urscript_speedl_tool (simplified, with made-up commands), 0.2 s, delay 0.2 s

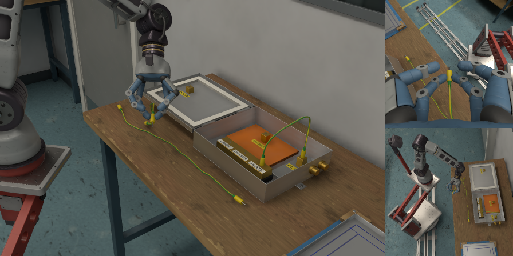R -95 548 933, 1 77 -63, -100 1 0, 30, tips 18 -23 130, 18 23 131, -18 12 147, -18 -11 147. Base. Camera 758, 1 54 84, 100 -2 0

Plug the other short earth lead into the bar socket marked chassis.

speedl(in_tool([0.149, -0.051, -0.055, -0.22, -0.56, 0.42]), a=5)
rq_move(194)
set_thumb([0.000, 0.000, 0.000])
set_index([0.000, 0.000, 0.000])
set_middle([0.000, 0.000, 0.000])
set_ring([0.000, 0.000, 0.000])
set_base([0.000, 0.000, 0.00])
